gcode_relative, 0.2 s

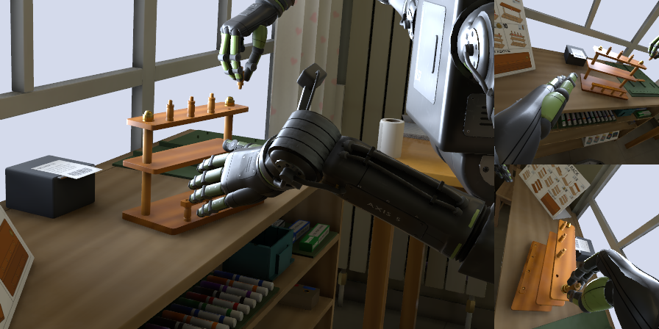R 389 -270 244, 4 6 -100, 83 55 7, 4, tips 15 38 125, 24 56 126, 6 57 125, -10 43 56, -22 42 51. L 335 202 158, -34 -74 -58, -93 37 7, 30, tips 56 -104 74, 27 -144 96, 4 -153 102, -18 -145 97, -40 -123 85. Base. Camera 371 1247 469, 0 -97 -26, -100 -1 6

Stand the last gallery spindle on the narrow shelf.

T1 G91 G1 X12.0 Y27.9 Z-10.2 A0.1 B-0.3 C0.0 S0.0
T2 G91 G1 X-0.4 Y0.4 Z0.1
